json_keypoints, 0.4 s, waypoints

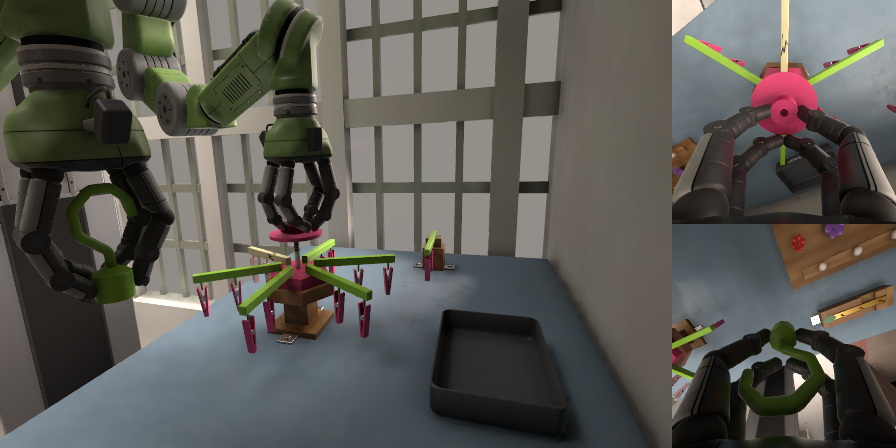R 488 -129 180, 0 0 -100, -9 -100 0, 24, tips 19 -20 147, 18 20 147, -18 9 143, -18 -10 144. L 478 147 167, 0 0 -100, 25 97 0, 23, tips 18 19 146, 18 -19 146, -18 -7 142, -18 7 142. Base. Camera 837 -264 283, -57 79 -21, 81 58 -5
{"right": {"points": [488.6, -128.2, 300.3, 490.2, -106.7, 180.2, 486.1, -150.7, 180.4], "thumb": [18.5, -20.2, 146.8], "index": [18.4, 19.9, 146.5], "middle": [-18.4, 9.4, 143.2], "ring": [-18.4, -10.2, 143.7]}, "left": {"points": [477.9, 147.1, 287.1, 483.2, 167.5, 167.0, 472.4, 126.1, 167.1], "thumb": [18.4, 19.3, 146.3], "index": [18.4, -19.5, 146.3], "middle": [-18.4, -6.8, 142.1], "ring": [-18.4, 6.8, 141.6]}, "base": [0.0, 0.0, 0.000]}

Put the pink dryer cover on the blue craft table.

{"right": {"points": [488.3, -128.4, 299.8, 489.2, -114.3, 179.7, 486.4, -143.5, 179.8], "thumb": [18.5, -12.5, 144.4], "index": [16.4, 8.9, 143.6], "middle": [-18.4, 9.5, 143.2], "ring": [-18.4, -10.3, 143.1]}, "left": {"points": [460.7, 286.8, 286.9, 464.0, 299.9, 166.9, 457.0, 272.9, 166.9], "thumb": [18.4, 9.1, 142.3], "index": [18.4, -4.3, 140.4], "middle": [-18.4, -4.8, 141.4], "ring": [-18.4, 4.3, 140.4]}, "base": [-0.1, -0.1, 0.000]}
